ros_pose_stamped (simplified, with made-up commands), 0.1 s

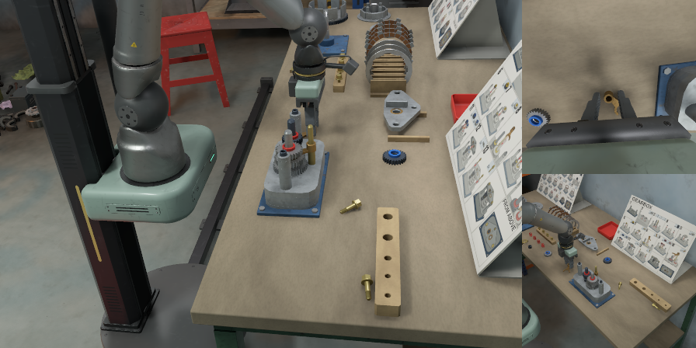R 406 49 18, 0 0 -100, -4 -100 0, 32. Camera 550 -1071 638, -20 81 -55, 98 18 -9
pose: {position: {x: 0.4064, y: 0.0494, z: 0.0176}, orientation: {x: -1.000, y: 0.019, z: -0.002, w: 0.000}}
gripper: {position: 0.0319}

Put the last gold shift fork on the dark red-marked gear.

pose: {position: {x: 0.4064, y: 0.0494, z: 0.0176}, orientation: {x: -1.000, y: 0.019, z: -0.003, w: 0.000}}
gripper: {position: 0.0000}
